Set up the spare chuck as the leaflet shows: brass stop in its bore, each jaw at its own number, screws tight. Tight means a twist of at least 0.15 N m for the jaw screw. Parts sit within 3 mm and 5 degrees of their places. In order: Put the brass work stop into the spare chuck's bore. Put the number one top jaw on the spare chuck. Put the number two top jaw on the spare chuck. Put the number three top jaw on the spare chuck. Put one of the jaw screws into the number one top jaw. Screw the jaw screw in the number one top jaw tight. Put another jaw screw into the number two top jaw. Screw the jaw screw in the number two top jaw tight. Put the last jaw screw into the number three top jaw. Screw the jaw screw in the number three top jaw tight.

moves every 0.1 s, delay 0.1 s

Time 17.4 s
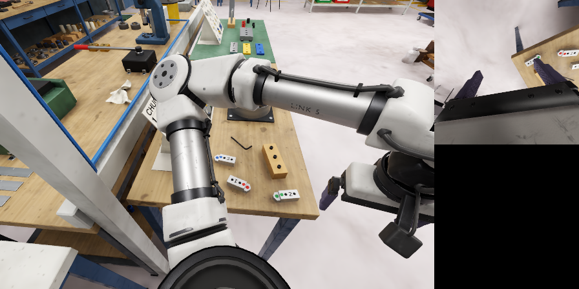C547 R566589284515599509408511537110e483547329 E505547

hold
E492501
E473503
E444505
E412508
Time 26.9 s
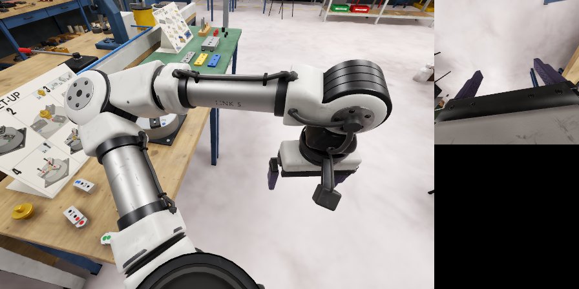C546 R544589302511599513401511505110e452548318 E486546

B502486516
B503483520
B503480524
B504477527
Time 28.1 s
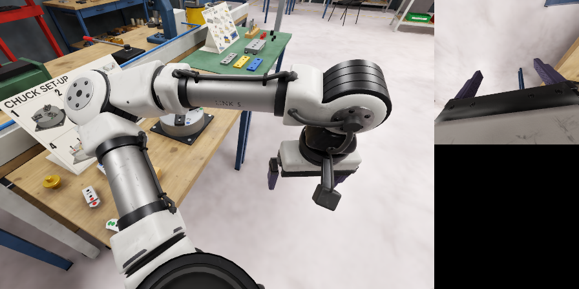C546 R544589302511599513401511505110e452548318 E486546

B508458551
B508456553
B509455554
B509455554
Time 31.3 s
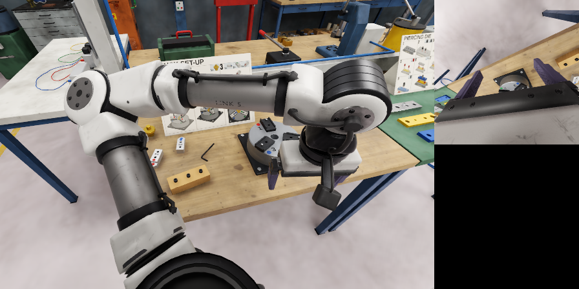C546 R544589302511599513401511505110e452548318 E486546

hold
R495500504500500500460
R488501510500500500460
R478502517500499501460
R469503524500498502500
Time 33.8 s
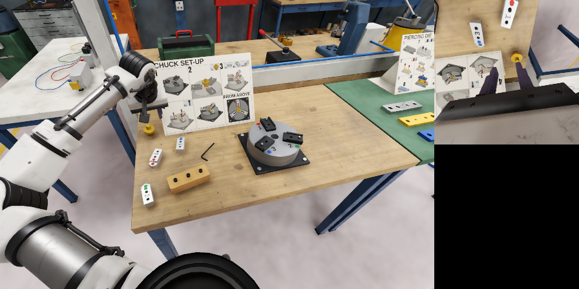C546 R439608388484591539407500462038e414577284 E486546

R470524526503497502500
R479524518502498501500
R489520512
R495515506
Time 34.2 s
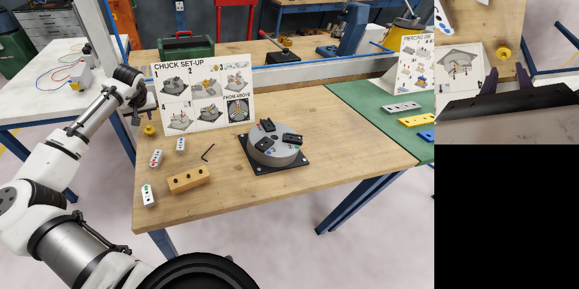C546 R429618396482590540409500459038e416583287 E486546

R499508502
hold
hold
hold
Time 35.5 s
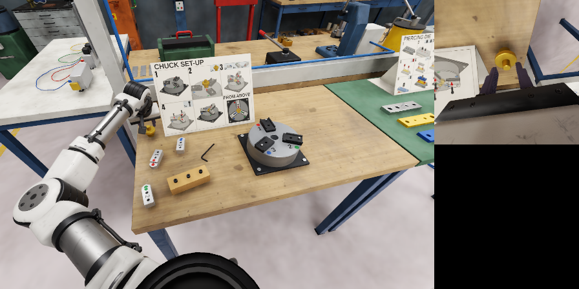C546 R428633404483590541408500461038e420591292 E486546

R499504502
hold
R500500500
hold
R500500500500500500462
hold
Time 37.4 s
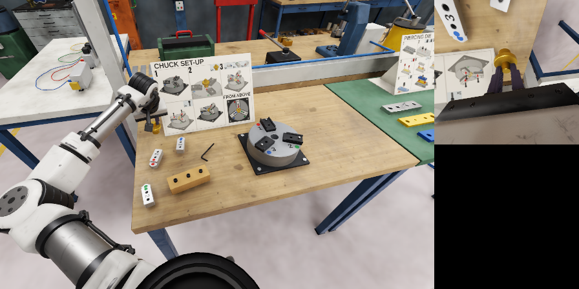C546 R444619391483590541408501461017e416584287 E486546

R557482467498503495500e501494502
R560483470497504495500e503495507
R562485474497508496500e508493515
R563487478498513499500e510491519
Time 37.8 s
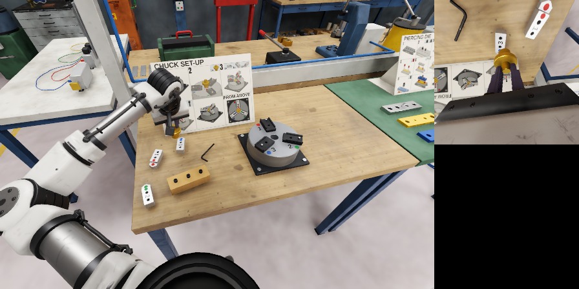C546 R468612377491592538406505465017e417581289 E486546

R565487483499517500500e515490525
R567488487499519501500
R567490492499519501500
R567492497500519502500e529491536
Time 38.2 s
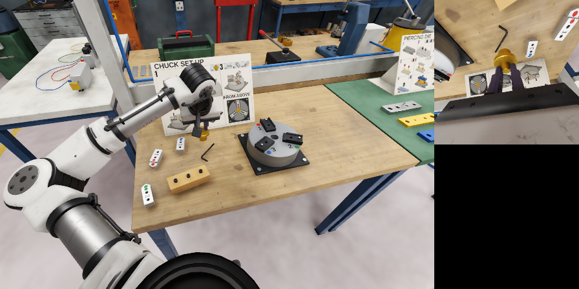C546 R499607370500593537400504493017e425578301 E486546

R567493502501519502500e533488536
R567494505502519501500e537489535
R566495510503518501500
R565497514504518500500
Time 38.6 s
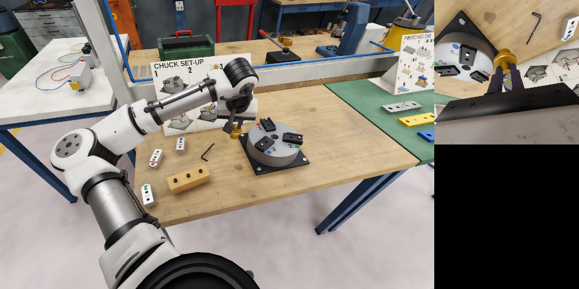C546 R524605371508592538401501517017e441573317 E486546

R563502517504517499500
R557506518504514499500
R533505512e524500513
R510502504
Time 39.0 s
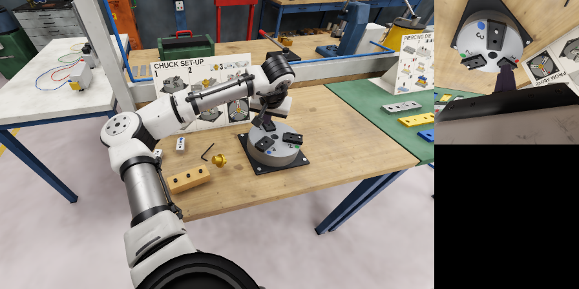C546 R549606378516590540408500538000e456573326 E486546

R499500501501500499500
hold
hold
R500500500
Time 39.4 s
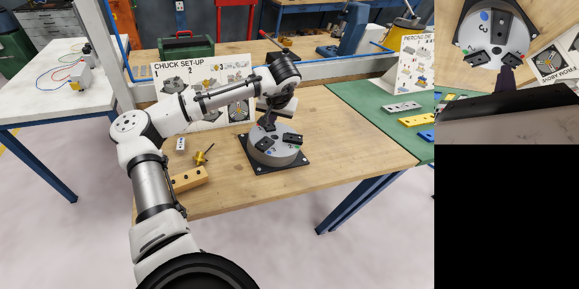C546 R549606378517590541408500539000e456574326 E486546

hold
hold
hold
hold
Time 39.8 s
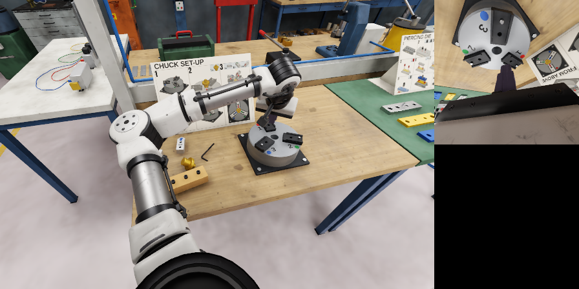C546 R550606378517590541408500538000e456574326 E486546

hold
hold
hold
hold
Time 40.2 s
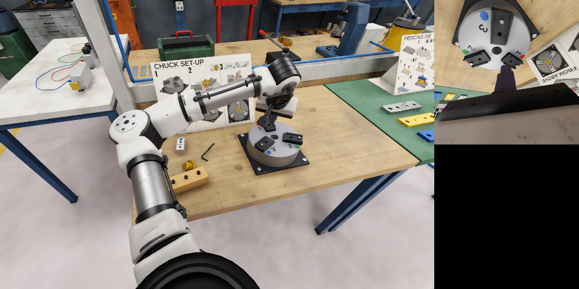C546 R550606378517590541408500538000e456574326 E486546

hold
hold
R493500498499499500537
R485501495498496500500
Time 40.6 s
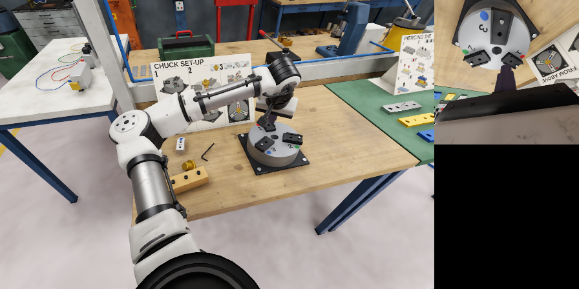C546 R549606378517590541408500538000e455574326 E486546

R474502492495488499500
R466502489492479497500
R461503487492469494500e478504487
R459503487493462491500e475505484
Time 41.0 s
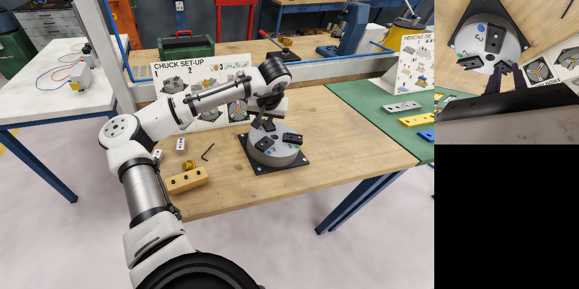C546 R537607374511593536402506516037e447575321 E486546

R458504488495458488500e473509481
R457505488498458487500e469513477
R457506488499458487500e471516475
R458506488499458487500e473517474
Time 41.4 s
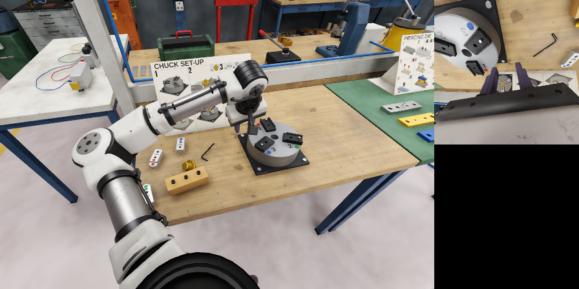C546 R519608369506593536412522457037e435580312 E486546

R458507488498458488500e475516474
R458508487497458489500e476503473
R458509487494458494500e479481477
R459510486490458499500e485462482
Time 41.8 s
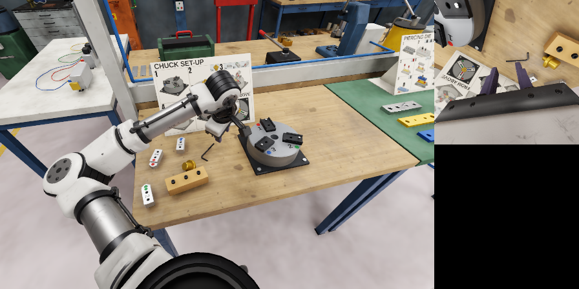C546 R501611364501594534459532415037e425581301 E486546

R461511485487460506500e498444492
R463511485484462512500e509438501
R467511485483465516500e521445511
R470511486484469518500e523464516
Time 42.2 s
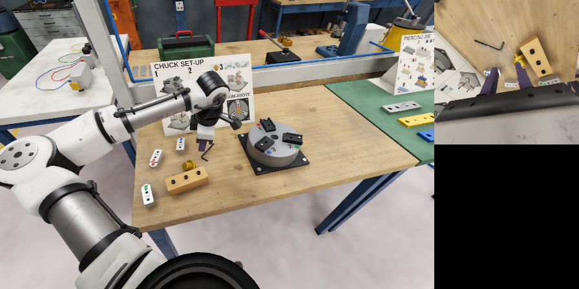C546 R485617358477597508511511401037e427558300 E486546

R474515488487476518500e521481517
R479518491490483515500e520487516
R486517494493490510500e514492511
R493513497e506499506
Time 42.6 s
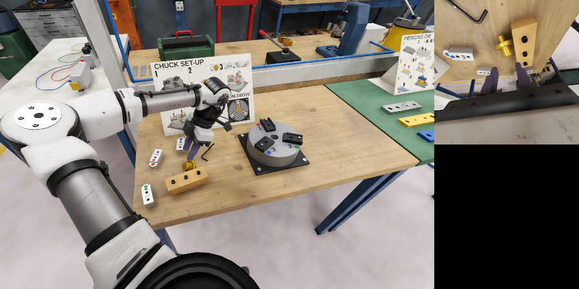C546 R475624353456588481542501409037e435552306 E486546

R498508499499499501500
hold
hold
hold
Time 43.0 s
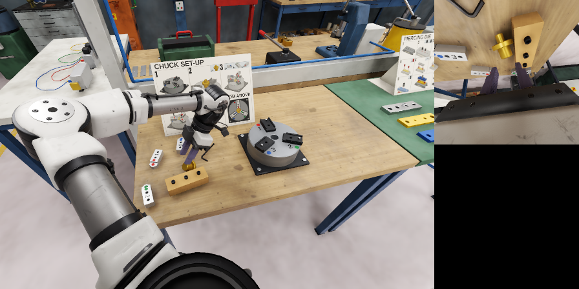C546 R473627353455586478543500410037e435553307 E486546

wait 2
R499502500
R499504499
R499506498500501500500
R499506498
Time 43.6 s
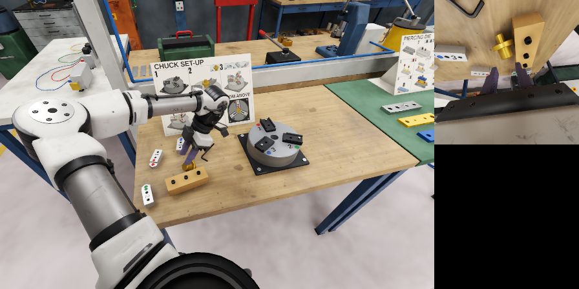C546 R473628352455587478543500410037e435554307 E486546

R498505498500501500500
R498505498500501500500
R498505499
R499505499
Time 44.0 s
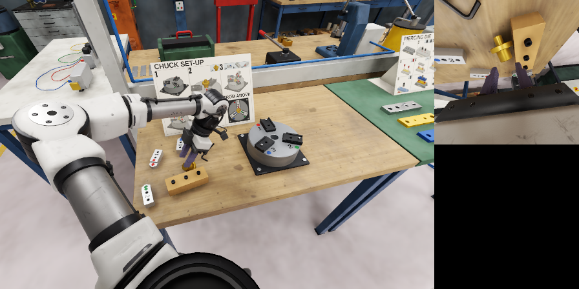C546 R472631352455587479542500409037e434555307 E486546

R499506499
R500506499
R500506500
R500505500500501500500
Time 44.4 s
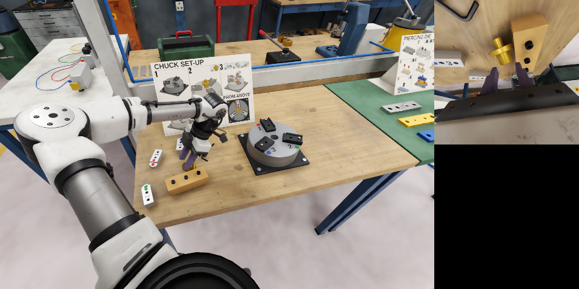C546 R472633351455587479542500409037e434556307 E486546

R500505500
R500505500
R499504501
R499502503
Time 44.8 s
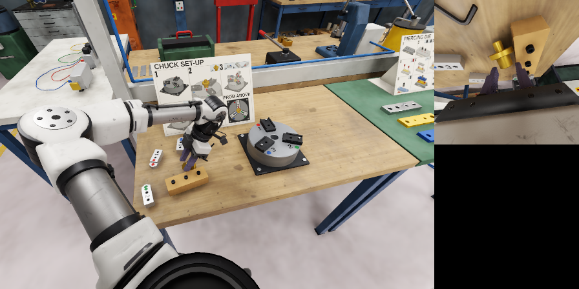C546 R472635351454587479541500409037e434557307 E486546

R499500503
R499500503
R498500503
R498500503
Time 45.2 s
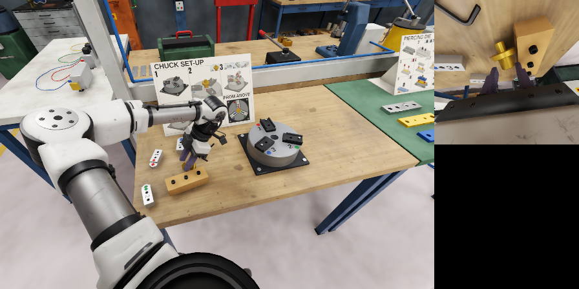C546 R472635353454587479541500409037e434558308 E486546

hold
R500501502
R500503501
R501504501
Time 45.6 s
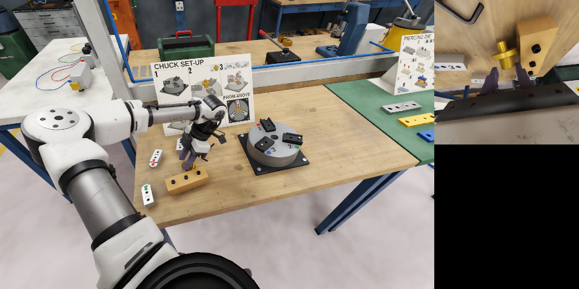C546 R471635354454587479541500409037e434558308 E486546

R501505501
R502505501
R502505501e502501502
R502505501e503499502
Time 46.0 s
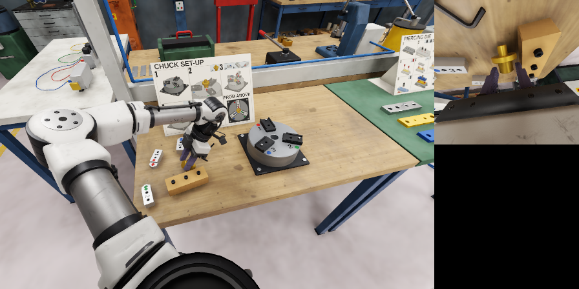C546 R472637354454587479541500409037e435559309 E486546

hold
R501501500
hold
hold
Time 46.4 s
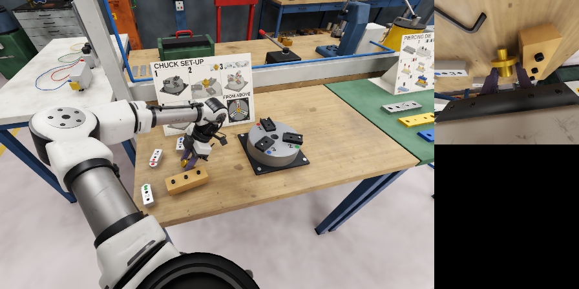C546 R472638354454587479541500409037e435558309 E486546

hold
hold
hold
hold
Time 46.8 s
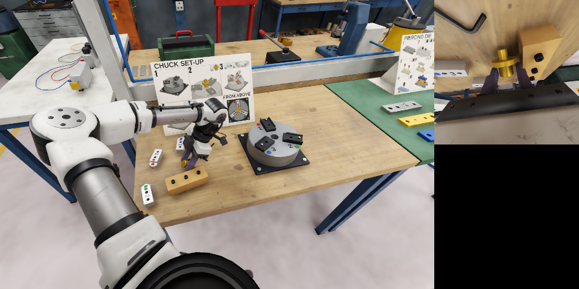C546 R473638354454587479541500409037e435559309 E486546

hold
hold
hold
hold
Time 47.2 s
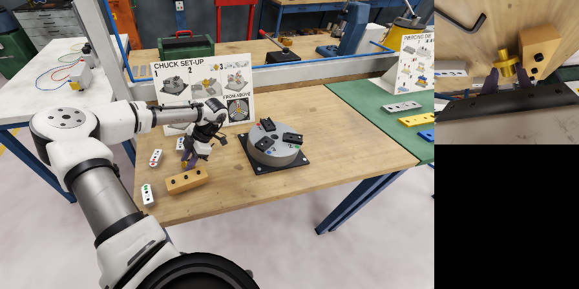C546 R473638354454587479541500409037e435559309 E486546

hold
hold
hold
R499502500
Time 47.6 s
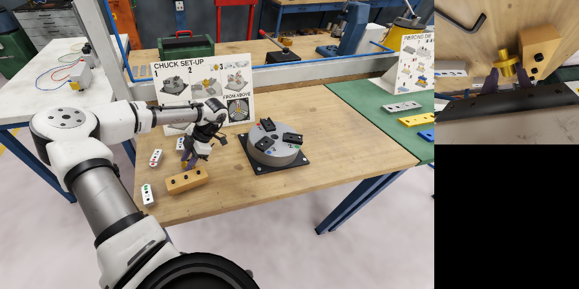C546 R473638354454587479541500409037e435559309 E486546

R498503499500500500463
R498503499
hold
hold
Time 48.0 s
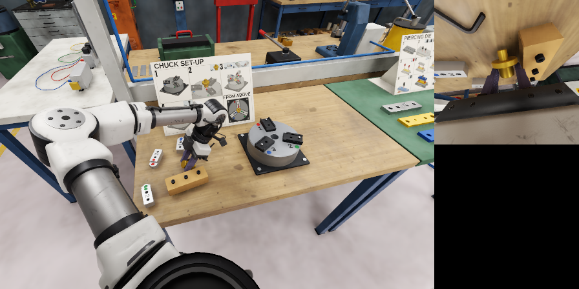C546 R472639354454587479541500409029e435559309 E486546

R500500500
R500498501
R499494502
R498488504
R501483505501500498500
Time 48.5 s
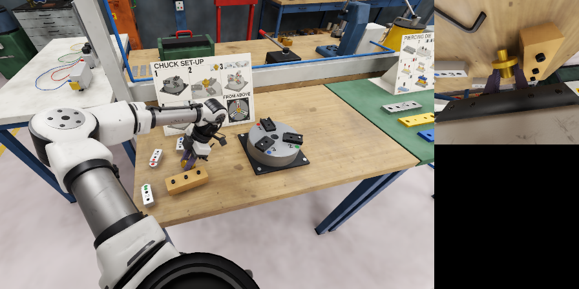C546 R472637354454587479541500409029e435558308 E486546

R516480508504502485500
R532481510508504471500e477506478
R541488510511506462500e469520471
R545496509512507458500e468538470
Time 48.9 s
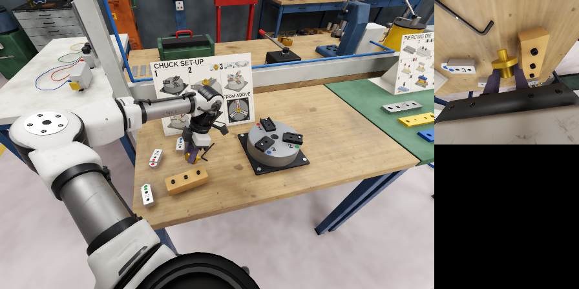C546 R480630358480597488537496407029e427561301 E486546

R545504508513508459500e469554468
R541509506514507462500
R531513504513505468500e482561469
R521515503511504474500e489553472
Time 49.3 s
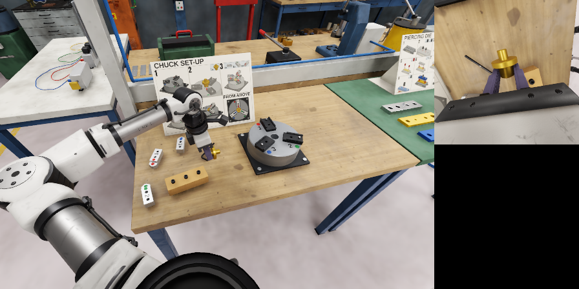C546 R498632361535594505524496403029e417584289 E486546

R512515502507502484500
R506513500503501492500
R502507500
hold
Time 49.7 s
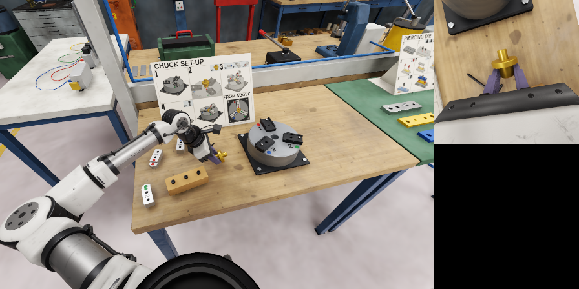C546 R502638361553584511521500402029e416596283 E486546

R500499500500500499500
hold
hold
R501500500
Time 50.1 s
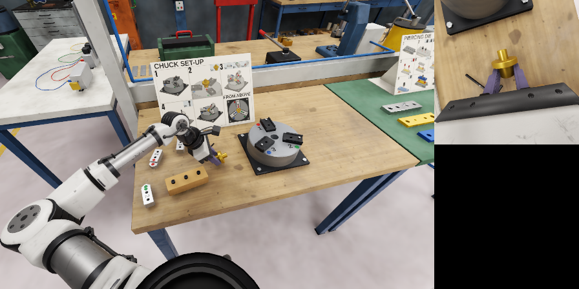C546 R502638362554584511521500402029e416596283 E486546

R501502500
R500504499
R500504499
R500503500
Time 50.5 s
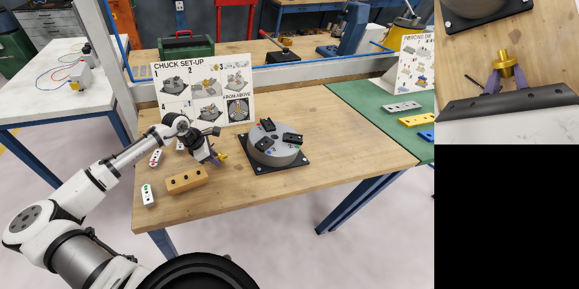C546 R503640361554584511521500402029e416597283 E486546

R500503500
R499504500
R499504500
R500504500
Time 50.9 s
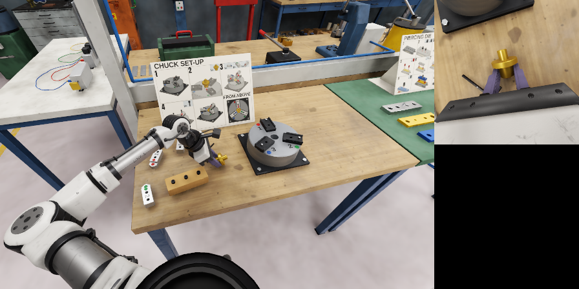C546 R502642361554584511521500402029e416598283 E486546

R500504500
R500499500
hold
hold
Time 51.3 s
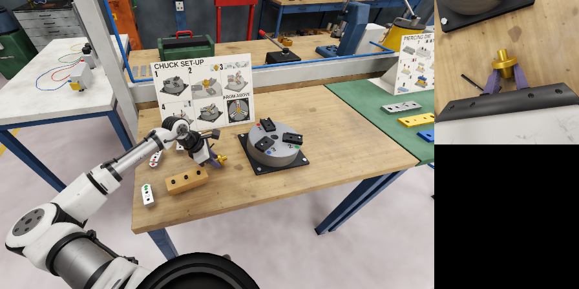C546 R502642362554583511521500402029e416598283 E486546

hold
hold
hold
R500500500500500500514
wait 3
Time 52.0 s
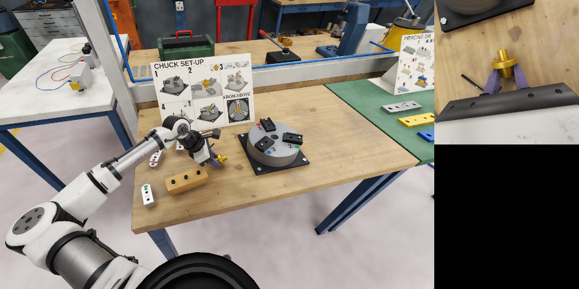C546 R502642362554584511521500402034e416598283 E486546

hold
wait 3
R498496499
R495492498
R491484498500500502500
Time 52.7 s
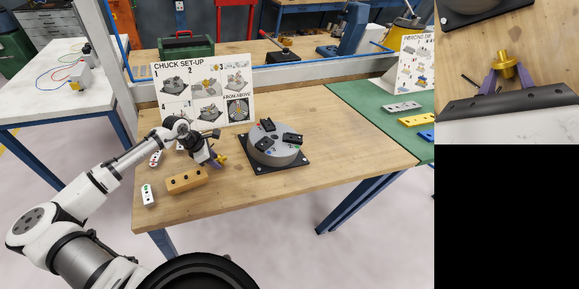C546 R502640361554584511521500402043e416598282 E486546

R491478498499500506494
R499479500496500519500e508452529
R510484502493500533500
R517488504491500540500
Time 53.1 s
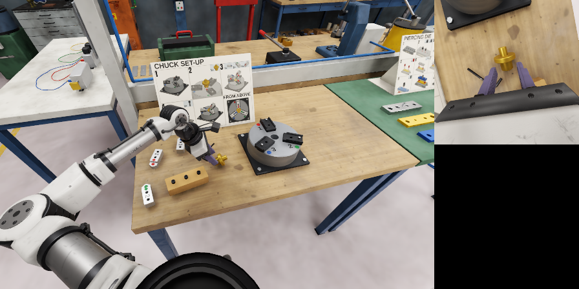C546 R501633361530595506521500402037e420580294 E486546

R519491505491500542500e563438569
R518492505492500540500e575450563
R518493505493500537500e576465551
R516495504494500531500e567482538
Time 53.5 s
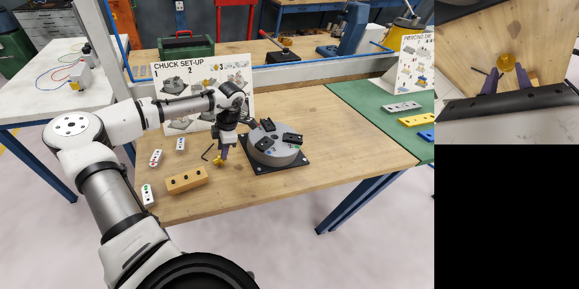C546 R508630363479598495521500402037e448559320 E486546

R514498503495500524500e555493527
R510502502497500515500e538496516
R507505501498500508500e523496508
R503504500e511499504
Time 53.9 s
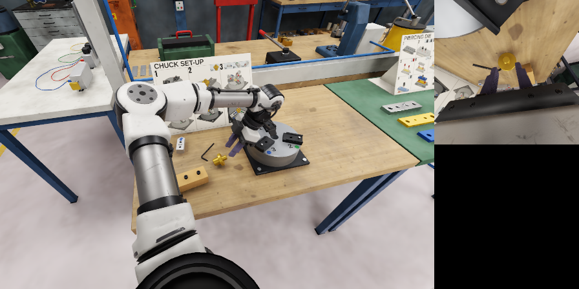C546 R513630364450586490521500402037e466556328 E486546

R501502500e503499501
hold
hold
hold
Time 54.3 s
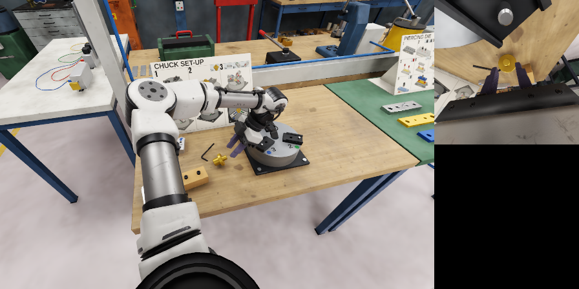C546 R513631364449586489521500402037e467556328 E486546

R499504500
R497509500
R494515499
R493518498
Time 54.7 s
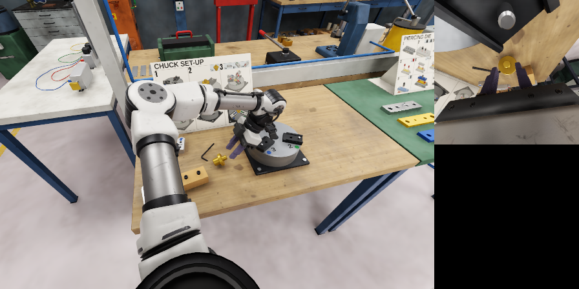C546 R512634364449586489521500402037e466558328 E486546

R493517498500501499500
R493514499
R494509499500500500500
R496506499
